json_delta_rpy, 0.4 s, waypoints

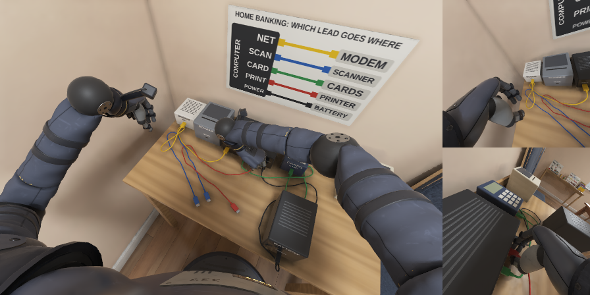R 525 -58 42, 15 -5 -99, -31 -95 0, 11, tips 14 35 123, 23 62 125, 5 61 124, -11 43 56, -22 42 51. L 481 287 257, 4 -13 -99, -96 -27 0, 20, tips 15 -30 125, 24 -64 125, 6 -64 125, -10 -40 66, -22 -40 59. Base. Head 9 54. Camera 120 12 685, 58 9 -81, 15 -99 0

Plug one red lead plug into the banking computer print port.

{"right": {"position": {"x": 5.3, "y": -1.2, "z": -1.3}, "rotation": {"roll": 0.0, "pitch": -0.3, "yaw": 0.0}, "grip": 0.00, "thumb": {"thumb_x": 4.4, "thumb_y": 28.0, "thumb_z": -12.5}, "index": {"index_x": -1.5, "index_y": -15.5, "index_z": -6.0}, "middle": {"middle_x": 0.0, "middle_y": -13.3, "middle_z": -6.3}, "ring": {"ring_x": -0.2, "ring_y": 0.3, "ring_z": -0.2}, "little": {"little_x": 0.4, "little_y": 0.0, "little_z": 0.0}}, "left": {"position": {"x": 1.3, "y": -0.4, "z": -0.6}, "rotation": {"roll": 0.0, "pitch": 0.1, "yaw": 0.0}, "grip": 0.20, "thumb": {"thumb_x": 0.1, "thumb_y": 0.0, "thumb_z": 0.0}, "middle": {"middle_x": 0.0, "middle_y": 0.1, "middle_z": 0.0}, "ring": {"ring_x": -0.1, "ring_y": 0.0, "ring_z": -0.5}, "little": {"little_x": -0.1, "little_y": -0.1, "little_z": -0.5}}, "base": {"forward": 0.1, "left": 0.0, "turn_left": 0.0}, "head": {"pan": -0.1, "tilt": 0.0}}
